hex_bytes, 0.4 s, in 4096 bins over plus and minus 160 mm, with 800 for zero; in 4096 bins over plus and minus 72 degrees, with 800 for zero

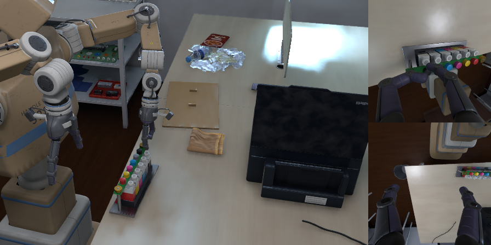R -279 708 902, 0 100 0, 25 0 97, 126, tips 0 -74 146, 0 74 147. L -114 961 1318, -8 95 -31, -23 -32 -92, 0, tips 0 0 146, 0 -12 109. Base. Camera 1094, 1 55 84, 100 -2 0

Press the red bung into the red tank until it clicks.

7FF7F1803800800800000800800800800800800794B3263F9288007FEFFF800800800800800800800800800
